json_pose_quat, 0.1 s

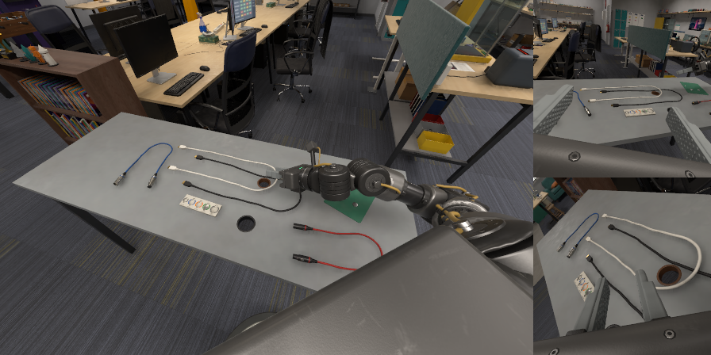R 505 -231 178, 81 38 -44, 25 -91 -33, 32. L 480 460 321, 52 -85 -7, -85 -51 -13, 110. Base. Head -24 49. Camera 121 -32 642, 60 -27 -75, -41 -91 0
{"right": {"position": [0.505, -0.231, 0.178], "rotation": [0.211, -0.850, -0.026, -0.483], "gripper": 0.032}, "left": {"position": [0.480, 0.460, 0.321], "rotation": [0.293, 0.612, -0.400, 0.616], "gripper": 0.110}, "base": [0.000, 0.000, 0.000], "head": [-0.420, 0.850]}

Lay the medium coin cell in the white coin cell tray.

{"right": {"position": [0.500, -0.277, 0.156], "rotation": [0.158, -0.877, 0.038, -0.452]}, "head": [-0.417, 0.850]}
